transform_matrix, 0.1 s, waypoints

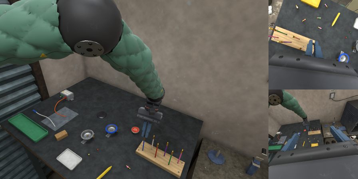R 636 -121 560, 53 78 -34, 84 -55 5, 110. L 789 342 143, -23 -44 -87, -88 48 -1, 7. Camera 648 -154 727, 12 83 -54, 99 -11 6
right matrix: 0.150 0.835 0.529 0.636 0.310 -0.548 0.777 -0.121 0.939 0.047 -0.341 0.560; gripper: 0.110
left matrix: -0.421 -0.877 -0.230 0.789 -0.759 0.480 -0.440 0.342 0.497 -0.011 -0.868 0.143; gripper: 0.007

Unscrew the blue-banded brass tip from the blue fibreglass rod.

right matrix: 0.150 0.835 0.530 0.637 0.311 -0.548 0.776 -0.121 0.938 0.048 -0.342 0.560
left matrix: 0.408 -0.881 0.239 0.787 -0.762 -0.473 -0.443 0.341 0.503 -0.002 -0.864 0.142; gripper: 0.000
